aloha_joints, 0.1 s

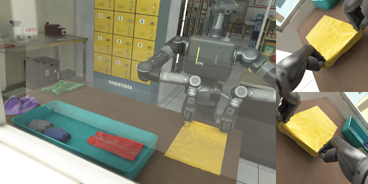R joints 64 20 -96 121 29 -91 91, 328 12 855, -10 -2 -99, 98 18 -11, 0, tips 13 43 123, 22 48 125, 3 45 124, -13 47 122, -27 49 109. L joints 37 60 -66 136 27 -75 63, 325 193 855, -10 2 -99, -98 17 11, 0, tips 12 -43 123, 21 -48 125, 2 -49 126, -12 -47 122, -28 -49 110. Torso joints 332. Base. Camera 1489 221 1463, -83 -40 -38, -46 88 9
[0.638, 1.054, -1.157, 2.366, 0.478, -1.308, 1.106, 0.00, 0.012, -0.043, 0.123, 0.021, -0.048, 0.125, 0.002, -0.049, 0.126, -0.012, -0.047, 0.122, -0.028, -0.049, 0.110, 1.116, 0.357, -1.676, 2.112, 0.514, -1.587, 1.596, 0.00, 0.013, 0.043, 0.123, 0.022, 0.048, 0.125, 0.003, 0.045, 0.124, -0.013, 0.047, 0.122, -0.027, 0.049, 0.109, 0.332, 0.000, 0.000, 0.000]

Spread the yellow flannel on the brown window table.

[0.633, 1.053, -1.159, 2.361, 0.472, -1.303, 1.106, 0.00, 0.019, -0.074, 0.106, 0.018, -0.029, 0.115, 0.005, -0.038, 0.120, -0.012, -0.047, 0.122, -0.028, -0.050, 0.109, 1.112, 0.356, -1.679, 2.109, 0.508, -1.584, 1.596, 0.00, 0.020, 0.076, 0.105, 0.018, 0.027, 0.114, 0.006, 0.037, 0.120, -0.013, 0.047, 0.122, -0.027, 0.049, 0.109, 0.332, 0.000, 0.000, 0.000]
